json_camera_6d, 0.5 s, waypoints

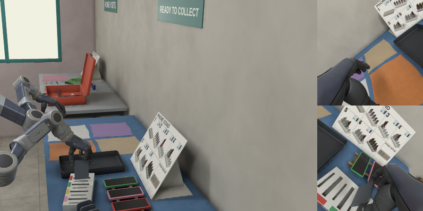R -330 247 1517, -4 96 28, 96 -4 28, 37, tips 15 10 125, 15 80 126, 6 45 63, -10 42 56, -22 42 51. L -575 62 1923, 12 94 33, -94 22 -26, 96, tips 15 12 123, 21 -106 124, 4 -106 125, -13 -107 122, -28 -104 102. Base. Camera 820, 4 -96 -28
{"right": {"position": [-0.330, 0.247, 1.517], "rotation": [-0.280, -0.276, 0.920, 0.959, -0.045, 0.278], "gripper": 0.037, "thumb": [0.015, 0.010, 0.125], "index": [0.015, 0.080, 0.126], "middle": [0.006, 0.045, 0.063], "ring": [-0.010, 0.042, 0.056], "little": [-0.022, 0.042, 0.051]}, "left": {"position": [-0.575, 0.062, 1.923], "rotation": [0.319, 0.279, -0.906, -0.940, 0.217, -0.264], "gripper": 0.096, "thumb": [0.015, 0.012, 0.123], "index": [0.021, -0.106, 0.124], "middle": [0.004, -0.106, 0.125], "ring": [-0.013, -0.107, 0.122], "little": [-0.028, -0.104, 0.102]}, "base": [0.000, 0.000, 0.000]}

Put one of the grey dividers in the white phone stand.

{"right": {"position": [-0.350, 0.225, 1.620], "rotation": [-0.124, -0.279, 0.952, 0.992, -0.008, 0.127], "gripper": 0.022, "thumb": [0.016, 0.029, 0.122], "index": [0.017, 0.061, 0.123], "middle": [0.006, 0.045, 0.063], "ring": [-0.011, 0.042, 0.056], "little": [-0.021, 0.041, 0.052]}, "left": {"position": [-0.575, 0.062, 1.923], "rotation": [0.319, 0.279, -0.906, -0.940, 0.217, -0.264], "gripper": 0.096, "thumb": [0.015, 0.012, 0.123], "index": [0.021, -0.106, 0.124], "middle": [0.004, -0.106, 0.125], "ring": [-0.013, -0.107, 0.122], "little": [-0.028, -0.104, 0.102]}, "base": [0.000, 0.000, 0.000]}
